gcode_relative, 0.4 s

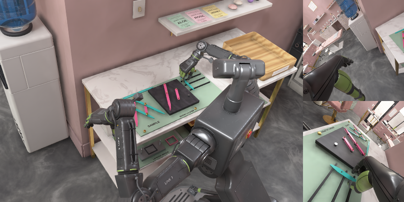R 465 -440 40, 0 0 -100, 30 95 0, 12, tips 15 27 124, 15 66 126, 7 44 74, -10 40 66, -21 39 60. L 344 372 357, 0 0 -100, -100 0 0, 96, tips 15 12 123, 21 -106 124, 4 -106 125, -13 -107 122, -28 -104 102. Base. Camera -244 932 1289, 41 -60 -69, -78 -62 7

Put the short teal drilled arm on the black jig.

T1 G91 G1 X-0.1 Y-0.6 Z-7.3 A0.0 B0.0 C-0.5 S12.3
